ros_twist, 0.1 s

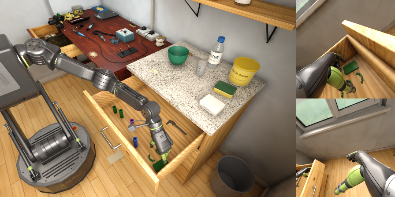R 560 -85 371, 4 77 -64, 93 -27 -26, 96, tips 15 -12 123, 21 106 124, 4 106 125, -13 107 122, -28 104 102. L 664 422 56, 0 -6 -100, -100 10 0, 60, tips 15 5 124, 16 -98 125, 6 -44 74, -10 -40 66, -21 -39 60. Camera 880 182 766, -53 44 -73, 64 77 0

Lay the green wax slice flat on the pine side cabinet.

right_twist: {linear: {x: 0.000, y: 0.000, z: 0.000}, angular: {x: 0.00, y: 0.00, z: 0.00}}
right_gripper: {position: 0.096}
right_thumb: {thumb_x: 0.000, thumb_y: 0.000, thumb_z: 0.000}
right_index: {index_x: 0.000, index_y: 0.000, index_z: 0.000}
right_middle: {middle_x: 0.000, middle_y: 0.000, middle_z: 0.000}
right_ring: {ring_x: 0.000, ring_y: 0.000, ring_z: 0.000}
right_little: {little_x: 0.000, little_y: 0.000, little_z: 0.000}
left_twist: {linear: {x: 0.009, y: -0.001, z: -0.059}, angular: {x: 0.00, y: 0.00, z: 0.00}}
left_gripper: {position: 0.060}
left_thumb: {thumb_x: 0.000, thumb_y: 0.000, thumb_z: 0.000}
left_index: {index_x: 0.000, index_y: 0.000, index_z: 0.000}
left_middle: {middle_x: 0.000, middle_y: 0.000, middle_z: 0.000}
left_ring: {ring_x: 0.000, ring_y: 0.000, ring_z: 0.000}
left_little: {little_x: 0.000, little_y: 0.000, little_z: 0.000}
